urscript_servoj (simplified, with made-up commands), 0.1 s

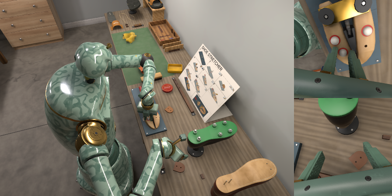R joints 68 75 -60 136 83 -74 -127, 474 -246 120, 50 29 -82, 50 -87 0, 84. L joints 90 15 -90 119 115 -113 28, 362 8 59, 0 -1 -100, 92 -39 0, 24. Torso joints 229. Base. Camera 292 -664 1015, 7 66 -75, 99 -15 -4
right: servoj([1.1871, 1.3085, -1.0500, 2.3789, 1.4536, -1.2890, -2.2099])
right: rq_move(60)
left: servoj([1.5737, 0.2693, -1.5694, 2.0824, 2.0025, -1.9768, 0.4878])
left: rq_move(199)
set_torso([0.229])
set_base([0.000, 0.000, 0.0000])

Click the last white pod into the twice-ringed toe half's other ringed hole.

left: servoj([1.5735, 0.2698, -1.5707, 2.0837, 2.0017, -1.9765, 0.4882])
left: rq_move(187)
set_base([0.000, 0.000, 0.0001])
